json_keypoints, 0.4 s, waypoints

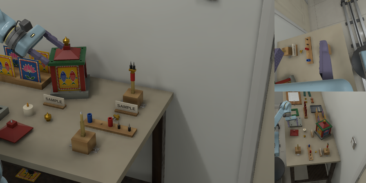R 317 -90 357, 7 -83 -55, -99 2 -16, 72. Camera -615 -755 917, 79 33 -52, 37 -93 -1
{"arm": {"points": [308.4, 9.6, 422.6, 362.6, -91.1, 364.0, 271.9, -89.4, 349.3]}}

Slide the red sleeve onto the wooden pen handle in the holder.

{"arm": {"points": [301.8, 5.3, 421.5, 366.6, -88.7, 362.5, 276.1, -97.3, 348.5]}}
